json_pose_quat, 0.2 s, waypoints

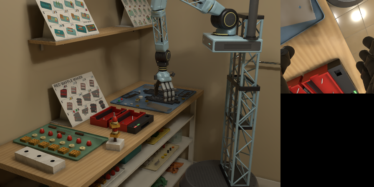R 462 69 149, -1 0 -100, -49 87 1, 138, tips 0 -81 176, 30 80 178, 0 80 178, -30 80 178. Camera 612 2224 825, 0 -96 -29, -100 0 0
{"arm": {"position": [0.462, 0.069, 0.149], "rotation": [0.003, 0.252, -0.968, -0.003], "gripper": 0.138, "thumb": [0.000, -0.081, 0.176], "index": [0.030, 0.080, 0.178], "middle": [0.000, 0.080, 0.178], "ring": [-0.030, 0.080, 0.178]}}

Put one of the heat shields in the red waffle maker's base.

{"arm": {"position": [0.465, 0.007, 0.132], "rotation": [0.000, 0.294, -0.956, 0.003], "thumb": [0.000, -0.082, 0.176]}}
